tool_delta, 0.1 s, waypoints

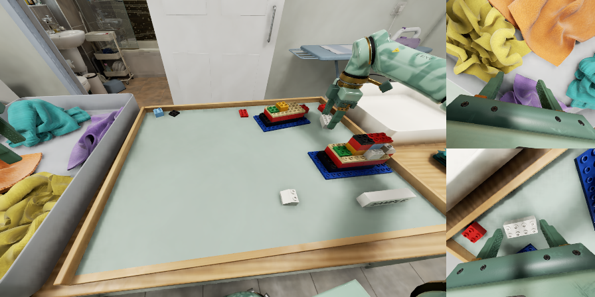R 385 314 456, 0 100 -1, -25 -1 -97, 78. L -469 237 233, 0 100 0, -62 0 78, 69. Base. Head -14 46. Camera 352, 0 72 69, 100 0 0

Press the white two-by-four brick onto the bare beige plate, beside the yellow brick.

R500500507500500499500 L500500500500499500500 B500500500
